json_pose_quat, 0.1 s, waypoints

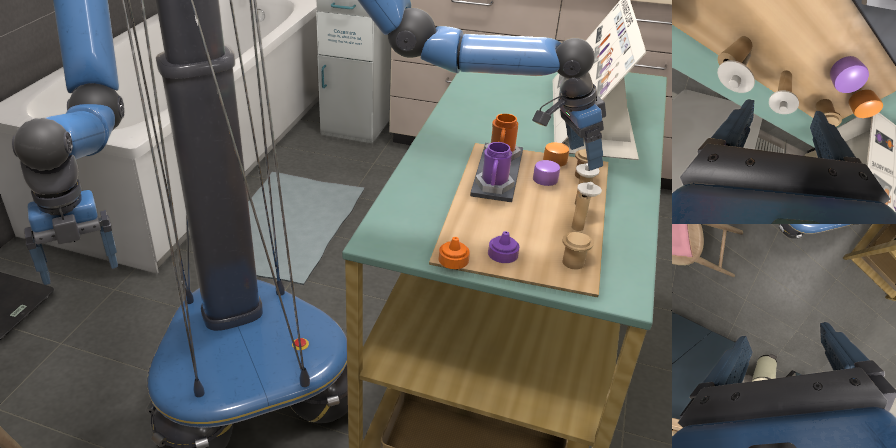R 480 -333 181, 0 0 -100, 0 100 0, 94. L 450 690 140, 7 29 -96, -98 21 0, 78. Base. Camera 1465 -259 886, -76 29 -58, 37 93 -2
{"right": {"position": [0.480, -0.333, 0.181], "rotation": [0.000, 0.000, -1.000, 0.000], "gripper": 0.094}, "left": {"position": [0.450, 0.690, 0.140], "rotation": [0.117, -0.621, 0.770, 0.092], "gripper": 0.078}, "base": [0.000, 0.000, 0.000]}

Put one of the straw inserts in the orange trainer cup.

{"right": {"position": [0.481, -0.333, 0.181]}, "left": {"position": [0.451, 0.694, 0.127], "rotation": [0.118, -0.624, 0.766, 0.097], "gripper": 0.038}}
